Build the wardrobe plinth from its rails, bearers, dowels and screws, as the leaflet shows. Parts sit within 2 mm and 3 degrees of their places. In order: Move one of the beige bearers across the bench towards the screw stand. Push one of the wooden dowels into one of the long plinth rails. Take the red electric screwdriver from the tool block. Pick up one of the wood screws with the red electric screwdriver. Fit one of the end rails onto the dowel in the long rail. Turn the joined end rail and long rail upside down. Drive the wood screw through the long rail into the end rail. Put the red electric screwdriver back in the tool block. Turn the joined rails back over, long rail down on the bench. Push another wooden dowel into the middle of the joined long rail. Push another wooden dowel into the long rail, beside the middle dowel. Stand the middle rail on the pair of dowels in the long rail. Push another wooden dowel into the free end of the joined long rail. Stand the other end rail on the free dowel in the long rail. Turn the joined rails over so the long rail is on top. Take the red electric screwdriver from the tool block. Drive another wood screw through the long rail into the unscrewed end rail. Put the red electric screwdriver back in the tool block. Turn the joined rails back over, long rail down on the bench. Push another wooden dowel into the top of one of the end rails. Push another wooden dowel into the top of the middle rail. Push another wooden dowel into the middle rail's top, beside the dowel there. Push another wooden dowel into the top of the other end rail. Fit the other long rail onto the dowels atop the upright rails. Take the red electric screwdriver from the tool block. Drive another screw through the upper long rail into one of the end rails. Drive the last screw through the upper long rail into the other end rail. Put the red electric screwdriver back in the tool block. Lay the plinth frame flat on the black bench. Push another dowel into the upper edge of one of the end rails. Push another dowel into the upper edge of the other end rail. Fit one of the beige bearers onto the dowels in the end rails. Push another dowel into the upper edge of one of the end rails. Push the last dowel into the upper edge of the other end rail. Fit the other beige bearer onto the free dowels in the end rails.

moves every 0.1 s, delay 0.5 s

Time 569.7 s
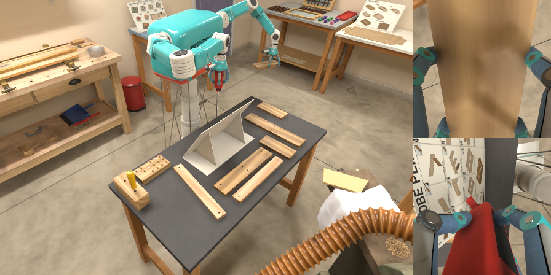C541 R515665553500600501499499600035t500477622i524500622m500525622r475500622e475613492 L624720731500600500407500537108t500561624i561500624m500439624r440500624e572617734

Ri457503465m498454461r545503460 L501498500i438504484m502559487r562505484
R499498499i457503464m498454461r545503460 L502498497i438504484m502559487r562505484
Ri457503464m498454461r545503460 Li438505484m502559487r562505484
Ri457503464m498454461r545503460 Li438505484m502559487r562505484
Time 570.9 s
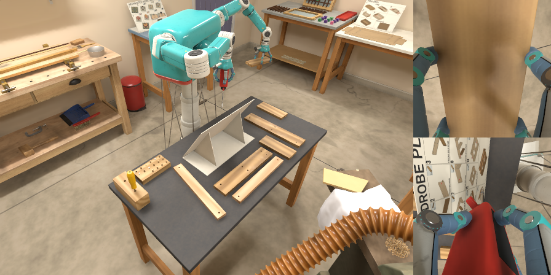C541 R522665557500600501489499599035t500477622i524500622m500525622r475500622e489613492 L612720745500600500404500528108t500561624i561500624m500439624r440500624e559618743

R497498498500501500500i457503465m498454461r545503460 L518474484497525491500i438505484m503558488r562505484
Ri457503465m498454461r545503460 L522470482498530490500i438505484m503558488r562505484
R499498500i457503465m498454461r545503460 L518468487497531489500i438505484m503558488r562505484
Ri457503465m498454461r545503460 L512468492497530488500i438505484m503558488r562505484
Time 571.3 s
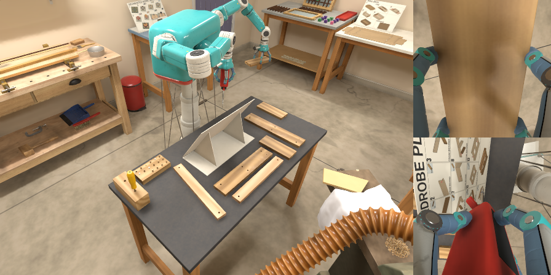C541 R522665559500600501487499599035t500477622i524500622m500525622r475500622e491613493 L609718748502600500405502531108t500561624i561500624m500439624r440500624e555616746

R498496503i457503465m498454461r545503460 L510469491498530488500i438505484m503558488r562505484
R501498501i457503465m498454461r545503460 L512471486499531488500i438505484m503558488r562505484
R502499499500499500500i457503465m498454461r545503460 L511474483500531487500i438505484m503558488r562505484
Rt500530482i457503465m498454461r545503460 L508477480500530486500i438505484m503558488r562505484
